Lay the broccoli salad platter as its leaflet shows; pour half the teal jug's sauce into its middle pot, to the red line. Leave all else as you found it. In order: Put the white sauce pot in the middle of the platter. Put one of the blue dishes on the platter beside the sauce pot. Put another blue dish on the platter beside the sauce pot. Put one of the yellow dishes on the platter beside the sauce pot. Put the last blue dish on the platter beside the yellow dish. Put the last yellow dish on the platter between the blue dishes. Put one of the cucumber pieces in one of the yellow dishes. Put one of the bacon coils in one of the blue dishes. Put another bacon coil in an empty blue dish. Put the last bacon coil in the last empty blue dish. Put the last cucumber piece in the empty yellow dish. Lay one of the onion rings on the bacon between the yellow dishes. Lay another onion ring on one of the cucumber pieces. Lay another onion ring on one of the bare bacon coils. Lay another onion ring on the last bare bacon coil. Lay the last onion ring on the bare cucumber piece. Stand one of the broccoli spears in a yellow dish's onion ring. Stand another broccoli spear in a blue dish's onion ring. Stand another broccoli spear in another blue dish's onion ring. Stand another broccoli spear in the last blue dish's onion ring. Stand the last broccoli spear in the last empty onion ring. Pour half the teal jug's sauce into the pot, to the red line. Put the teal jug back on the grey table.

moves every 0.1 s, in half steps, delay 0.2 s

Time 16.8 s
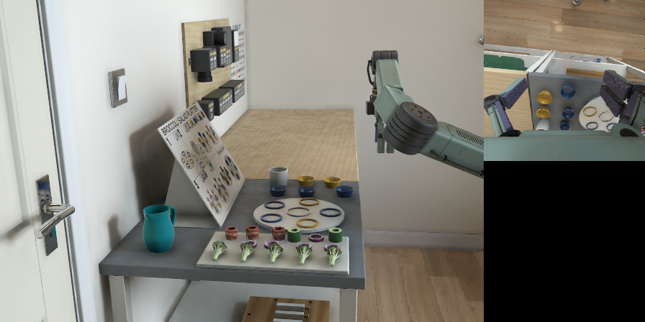C515 R599600643500600500491500400120e593567557

hold
B504499500
B515496500
B530493500
B543489500
B553487501
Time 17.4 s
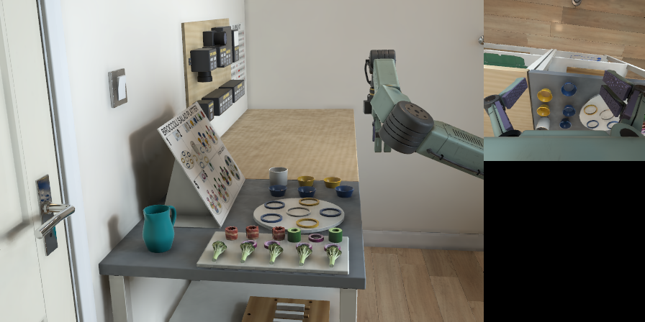C515 R594600644500600500491500400120e587567559

B557486501
B557486500
B553486500
B543489500
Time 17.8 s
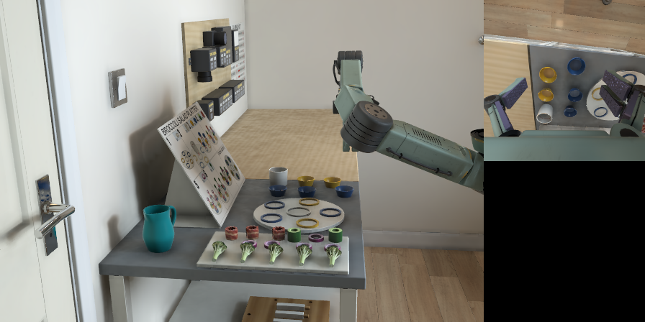C515 R567600653500600500492500400120e564567567

B531492501
B516496500
hold
hold
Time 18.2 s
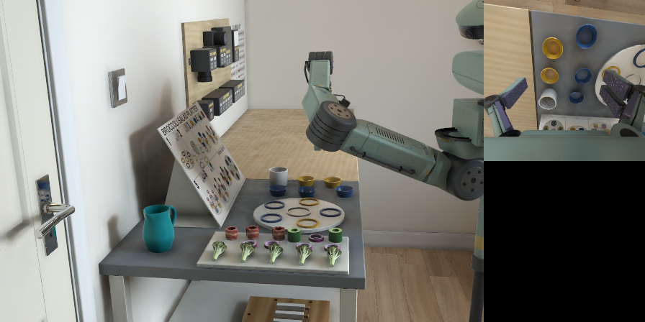C515 R555600657500600500492500400120e550568572

hold
hold
hold
hold
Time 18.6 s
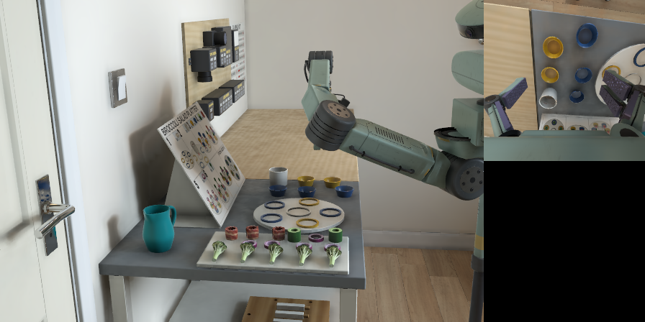C515 R556600657500600500492500400120e550567572

R495490503500492500460
R487480507500482500460
R473478515500468500460
R456482523500454500460
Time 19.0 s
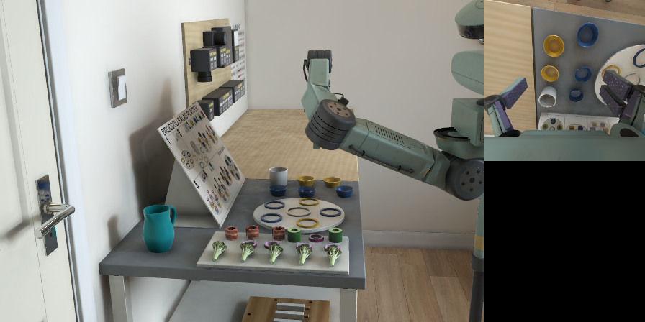C515 R555598658500600500498500400117e551566572

R444490532500446500462
R433496539500442500500
R429502539500440502500
R431510537500440502500
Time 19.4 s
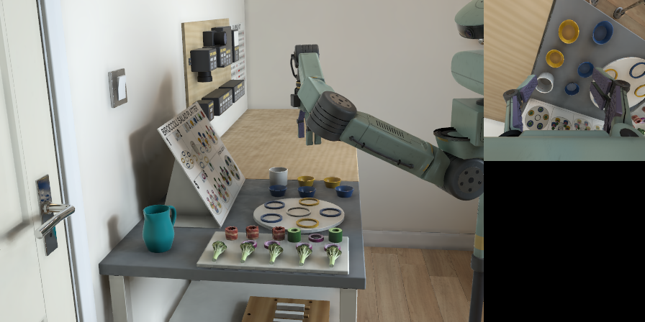C515 R541595665501600499541499409079e552562579

R440524533500442502500
R449538529500442502500
R460548522502440501500
R473554515502440501500
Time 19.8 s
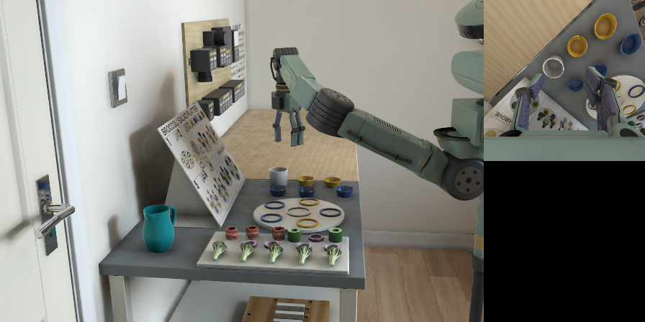C515 R529601672501600499576499435072e552563587

R481560509500444502500
R489560507500450502500
R495548503500462502500
R498534500500476500500
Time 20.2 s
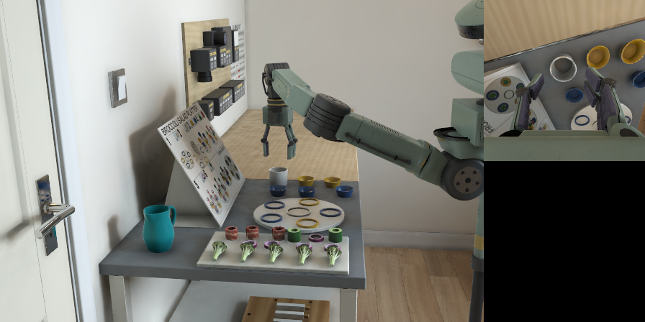C515 R526612673500600500594500467072e550566588

R498518500500488500500
hold
hold
hold
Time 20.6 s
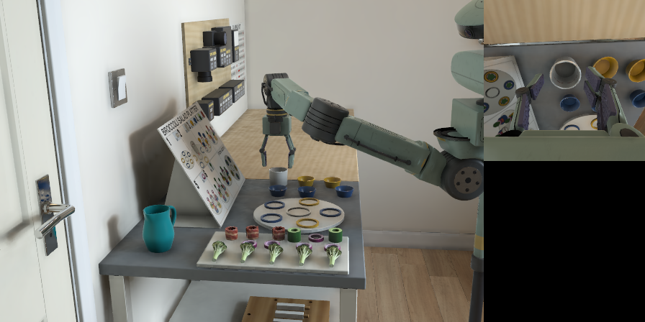C515 R525617674500600500597500478072e550567588

hold
R503516497
R503534497
R501542498
R500536500
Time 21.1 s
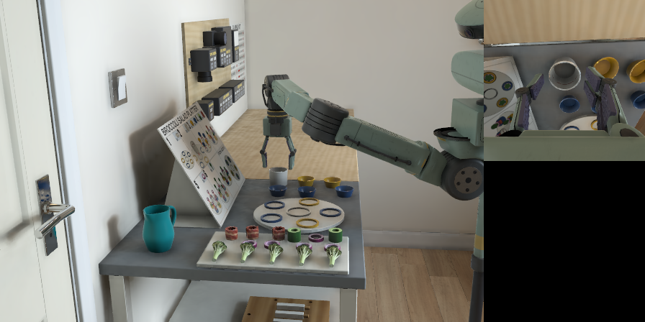C515 R526622673500600500597500478072e549569587

R500522500
hold
hold
R500500500502500500481
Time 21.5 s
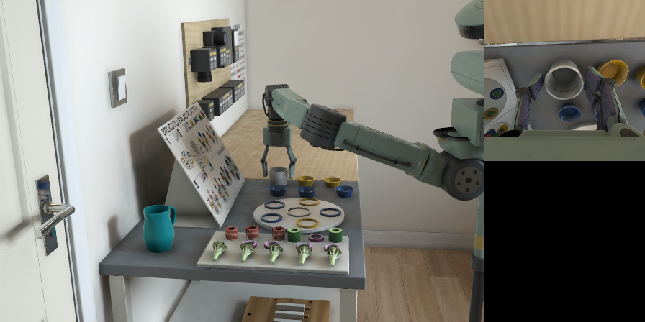C515 R526625673500600500597500478072e548571586

hold
R500500500500500500500
hold
hold
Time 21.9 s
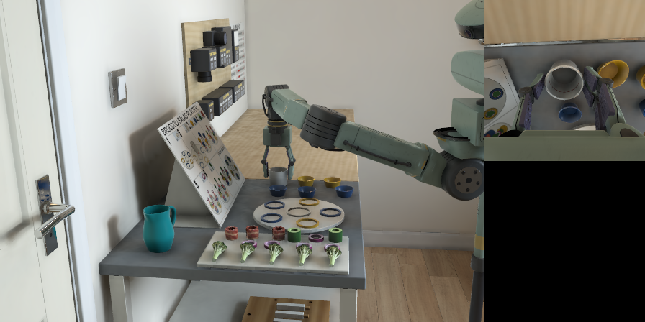C515 R526625673500600500597500478057e548571586

hold
R500500500500500500495
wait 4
R502484500
R503466493
R505450468
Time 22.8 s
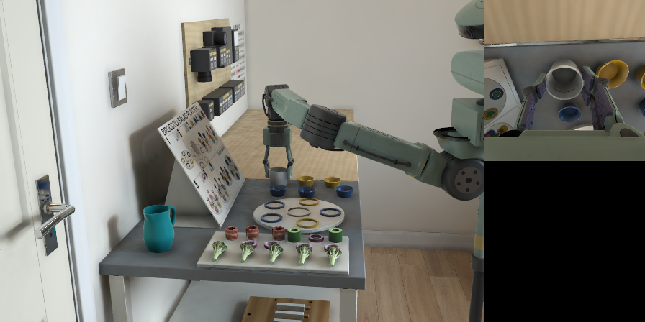C515 R526624673500600500597500478057e548570586

R506446437e503492442
R509458407e502502413
R512478388
R514492379
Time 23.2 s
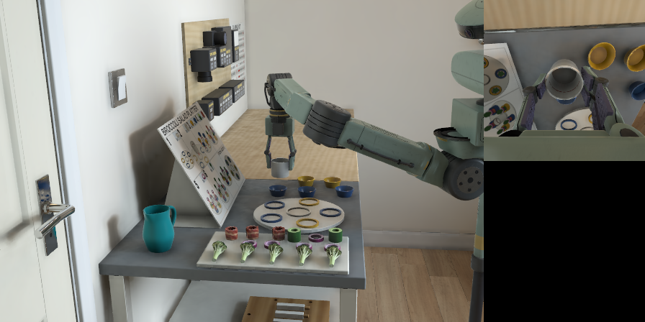C515 R528614658499600501597501477057e550568574

R514498377
R514500375
R514500375
R516500377
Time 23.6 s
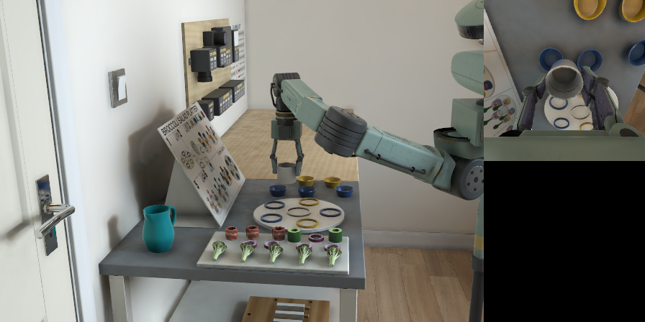C515 R531613635499600501597501477057e556568549

R515502381
R512508388e559510410
R511514401e558508423
R507522435e539512450
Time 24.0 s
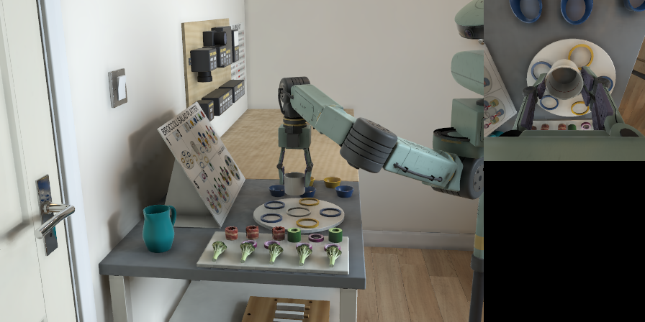C515 R534614607499600501597501478057e568571527

R504526464
R501518485
R501506496
hold
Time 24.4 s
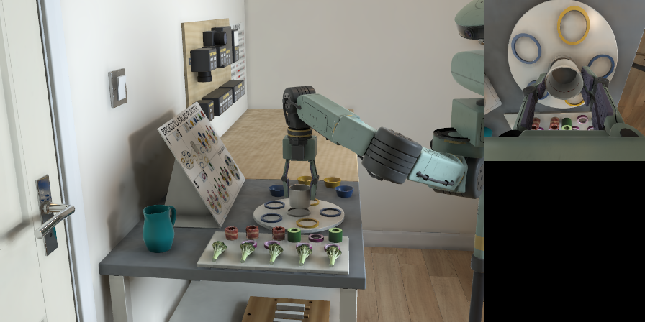C515 R535618600500600500597500478057e573573520

hold
R494508501
R492516502
R495520503
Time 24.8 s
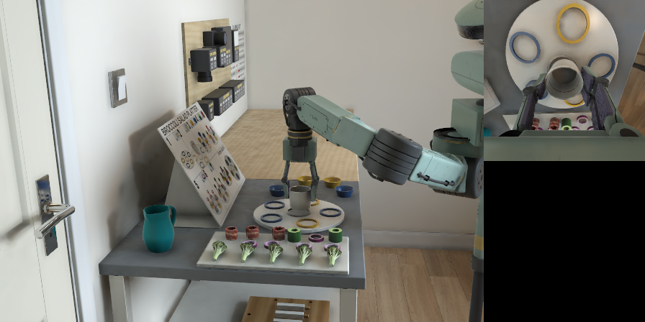C515 R535619600500600500597500478057e573574520

R499518502
R500510500
hold
hold
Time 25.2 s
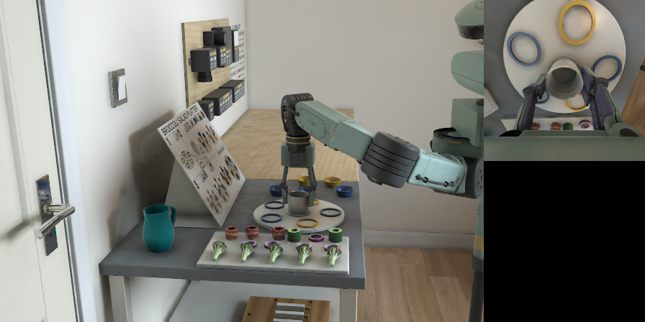C515 R534622601500600500597500478057e572575520

R500500500
R500500500500500500510
hold
hold
hold
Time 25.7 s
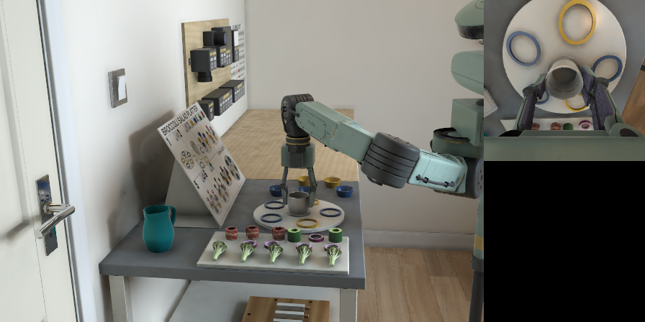C515 R534623601500600500597500478062e572575520

hold
hold
R500482500
R501460504
R506440523
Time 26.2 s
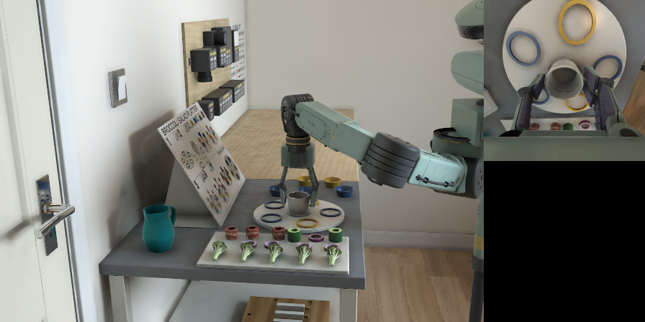C515 R534621601500600500597500478067e573575520

R512432551
R522452585
R529478614
R532502626e445482595
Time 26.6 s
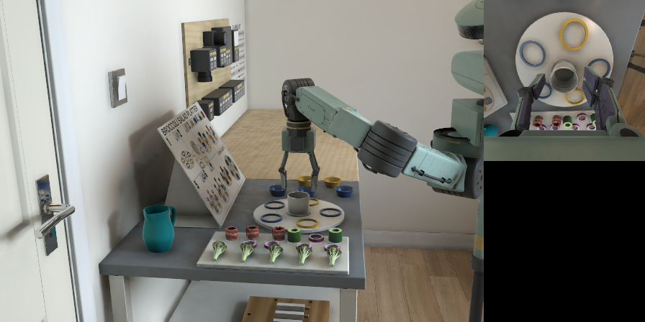C515 R537609611500600500597500478067e569567529

R531518620e439512597
R527546605e446526583
R519566578
R513564544
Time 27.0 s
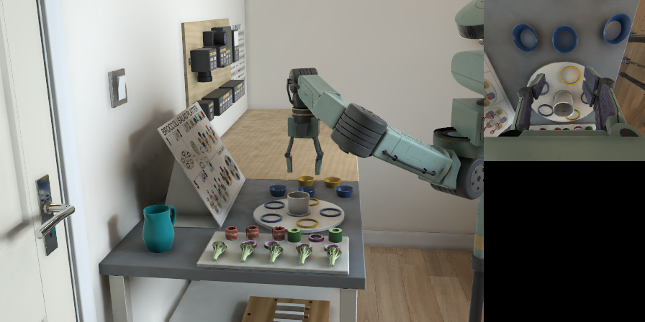C515 R543613636500600499597500478067e557567549

R506550517
R500528502
hold
hold
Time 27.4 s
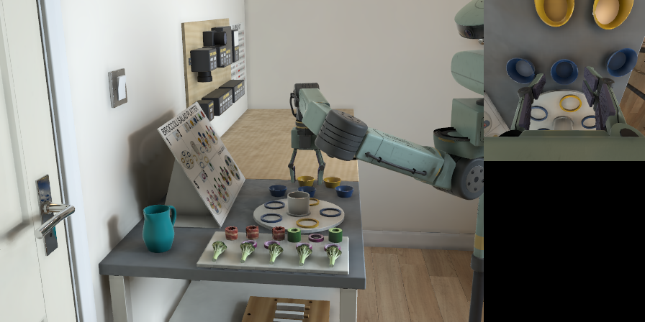C515 R545623643500600500597500478067e553570553

hold
R500512500
R500524500
R500530500
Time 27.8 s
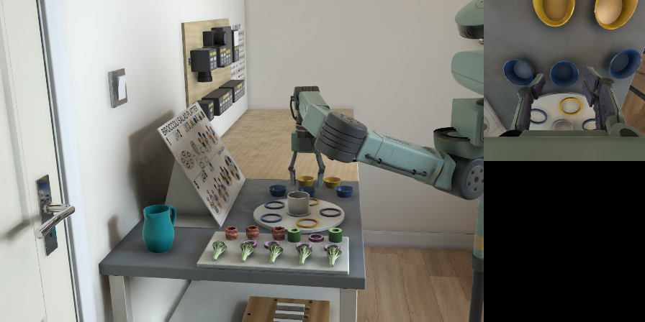C515 R545624642500600500597500478067e553571553

R500526500
R500516500
hold
hold
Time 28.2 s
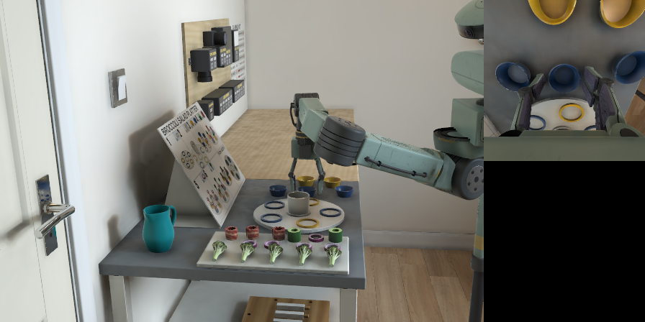C515 R545629642500600500597500478067e552573552

R500498500500500500483
hold
R500500500
hold
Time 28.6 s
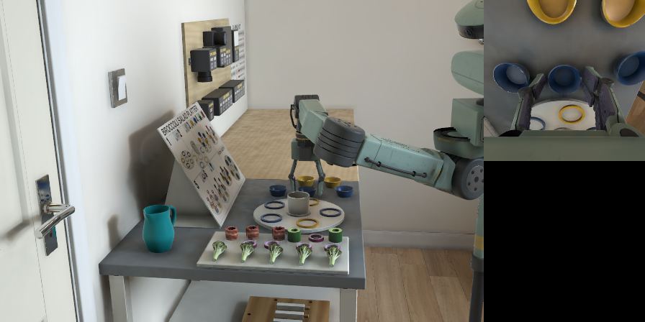C515 R545629642500600500597500478058e552573552

hold
hold
R500502500500500500495
hold
hold
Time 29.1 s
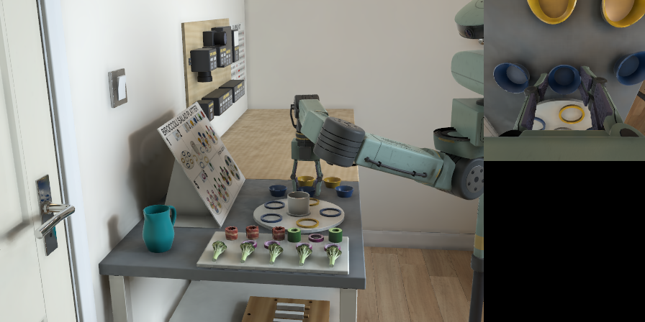C515 R545629643500600500597500478053e552573552

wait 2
R500484500
R500460500
R495428497
R488406495
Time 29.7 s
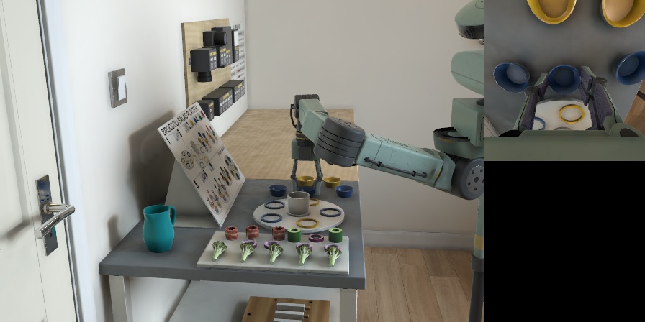C515 R545627643500600500597500478053e553571553

R468392487
R447398478
R422432459
R406472440
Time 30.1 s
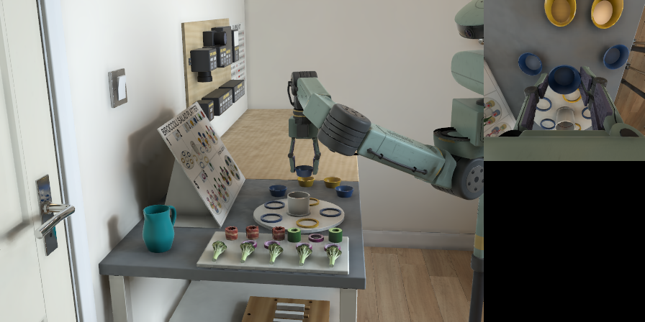C515 R538604640500600501597500478053e556564553

R410492417
R432500397
R455502381
R473508377
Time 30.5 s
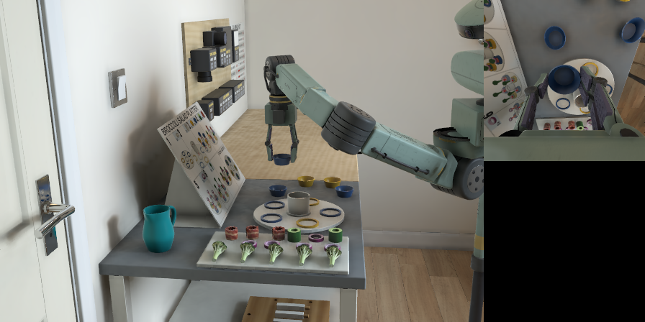C515 R521600622500600501597500478053e559566545

R482528383
R485552393
R490578422
R495590452e527520459
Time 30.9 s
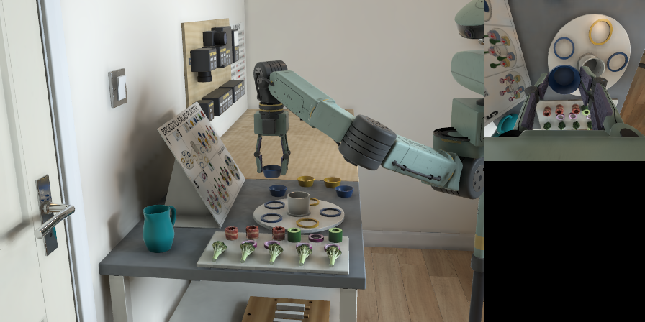C515 R517604600500600501597501478053e567573527

R497574480e519504477
R500548492
R500524498500500500500
R500508500
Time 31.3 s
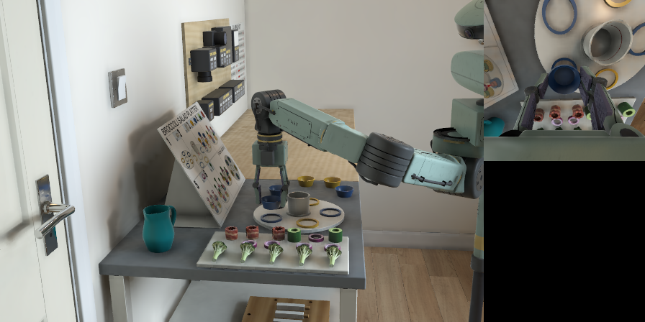C515 R515620591500600500597500478053e571577521

hold
hold
R500506500
R500514500
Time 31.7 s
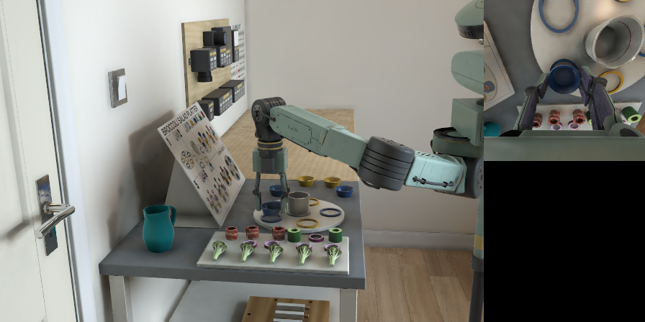C515 R515623591500600500597500478053e571577521

R500518500
R500516500
R500510500
hold
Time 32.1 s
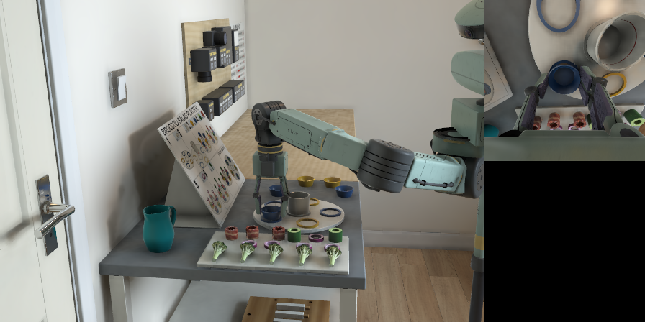C515 R515626591500600500597500478053e570579520

hold
R500500502500500500511
hold
R500500500
hold
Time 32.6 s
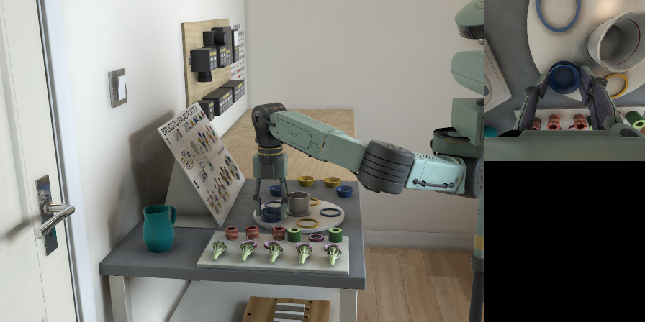C515 R515626591500600500597500478056e570579520

hold
hold
R500484500500500500504
R500462502
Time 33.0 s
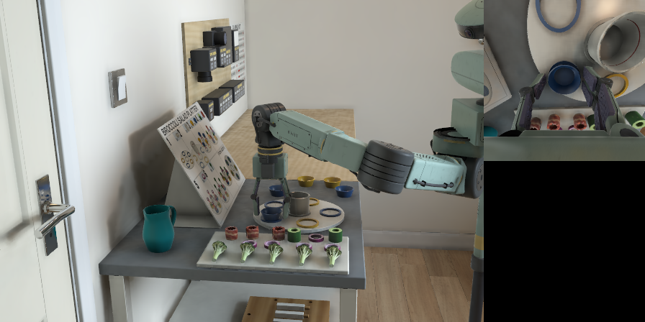C515 R515626591500600500597500478064e570579520

R503434512
R505414528
R508414560
R513430587
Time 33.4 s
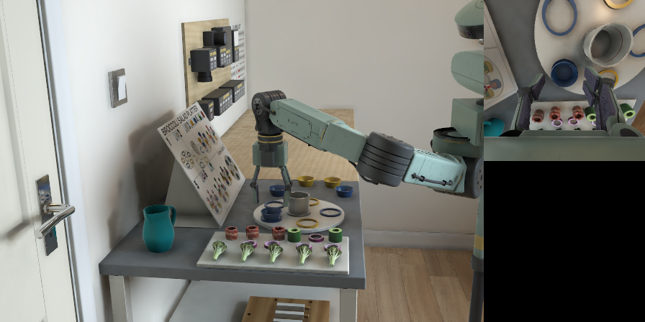C515 R516613593500600500597500478068e570573524

R515456607
R518478617
R518496621
R518510621
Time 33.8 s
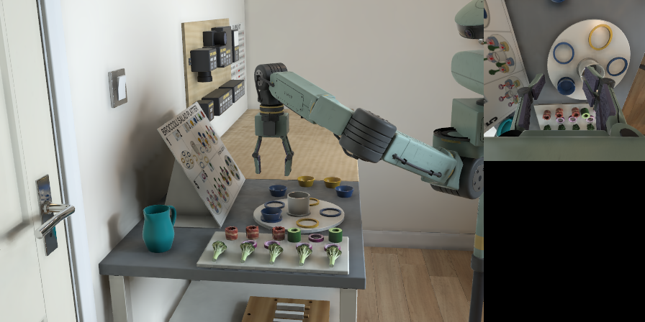C515 R519602619500600500597500478068e562564540

R517530615
R517548605
R513570579
R506580552
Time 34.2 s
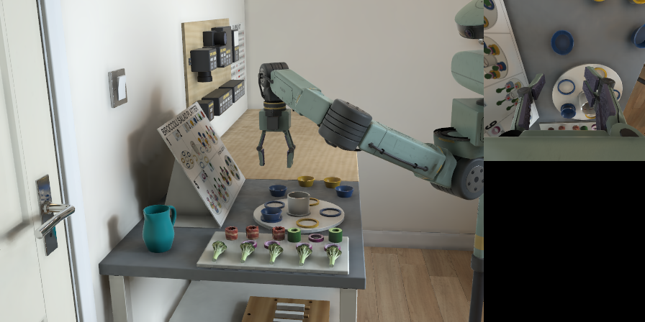C515 R523610643500600499597499478068e554565558

R503570528
R500550510
R502526500
R500508498
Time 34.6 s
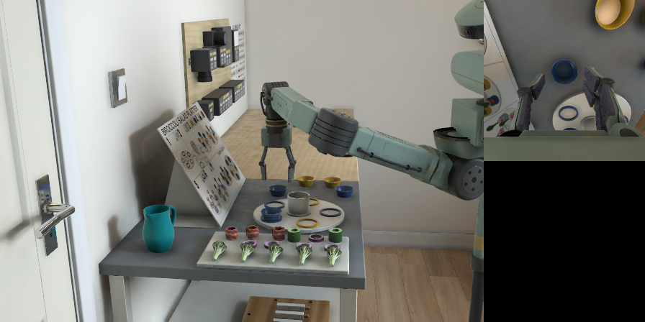C515 R523622648500600499597500478068e550570563

hold
hold
R500510500
R500522500
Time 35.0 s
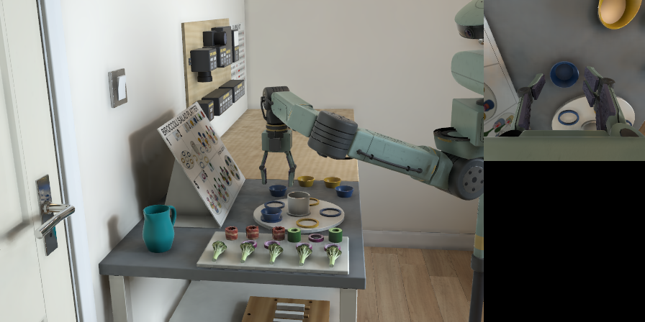C515 R523624648500600500597500478068e550571562

R500528500
R500526500
R500516500
hold
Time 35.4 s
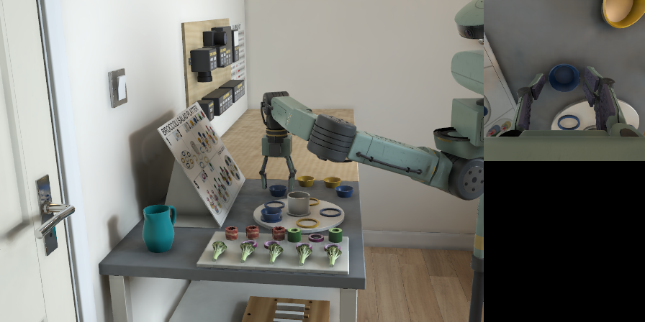C515 R523629648500600500597500478068e549573562

hold
R500498500500500500481
hold
R500500500
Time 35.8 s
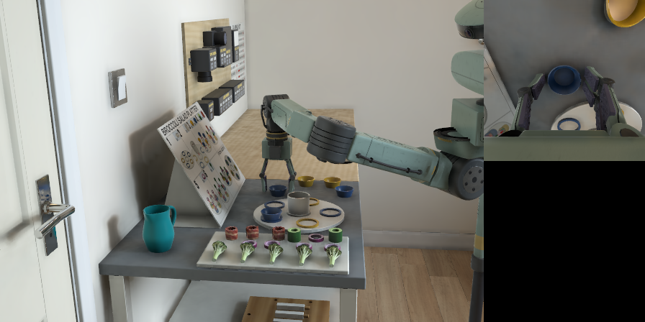C515 R523629648500600500597500478065e549573562

hold
hold
hold
R500500500500500500495
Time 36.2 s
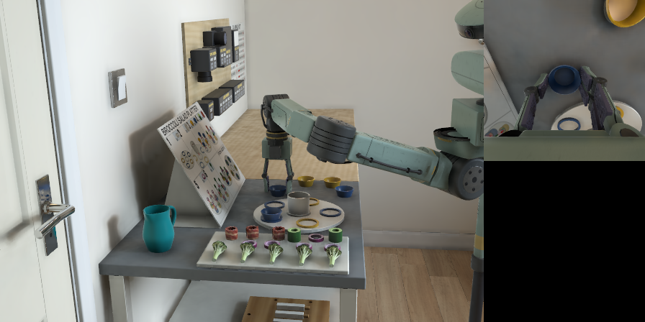C515 R523629648500600500597500478053e549573562

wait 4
R500486498500498500500
R499468494500496500500
R495452470500492500500
R492450442500490500500
R487464413500488500500
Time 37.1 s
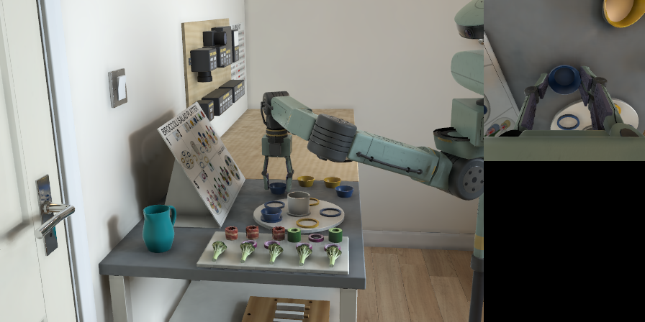C515 R523625647500600500598500480053e551571560

R485482393500486500500
R485500395500486498500
R488510406500488498500
R491520438498492499500
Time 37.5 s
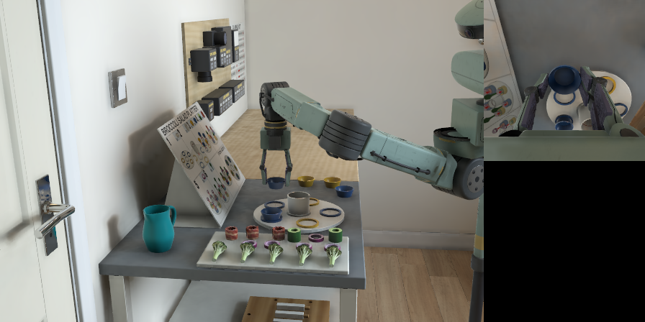C515 R521618627499600501599501489053e558569543

R494524466498494500500
R497516488
R499506496
hold
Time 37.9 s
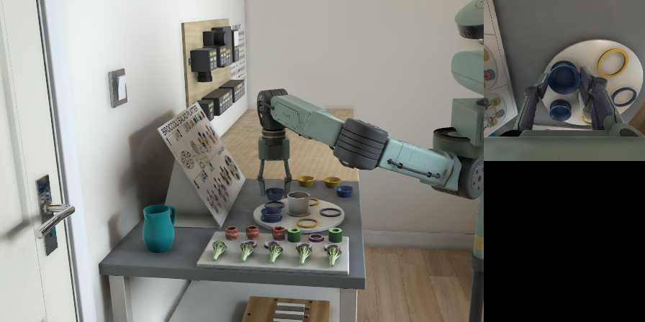C515 R519622616500600500600500495053e561571536

hold
R499508502
R499514502
R500518500
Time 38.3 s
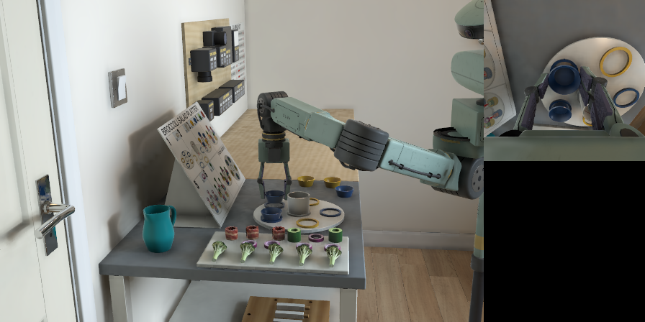C515 R519623616500600500600500495053e561571536

R500514500
R500510500
hold
hold
